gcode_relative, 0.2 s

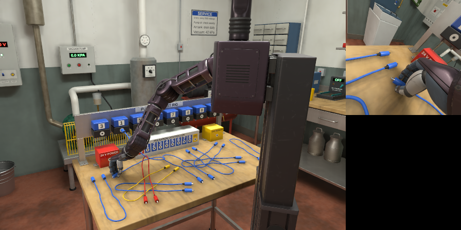R 550 -75 834, 12 10 -99, 94 -32 8, 16, tips 12 22 105, 18 51 105, 3 49 106, -10 50 102, -24 51 91. Base. Camera 40 840 1414, 24 -93 -28, -97 -26 0

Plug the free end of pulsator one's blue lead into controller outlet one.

G91 G1 X0.0 Y0.0 Z0.0 A0.0 B0.0 C0.0 S0.0
M100 (thumb) -0.3 2.1 -0.3
M100 (index) 0.0 -3.0 0.0
M100 (middle) 0.0 -3.6 -0.4
M100 (ring) 0.0 -3.1 0.0
M100 (little) 0.4 -3.2 0.0
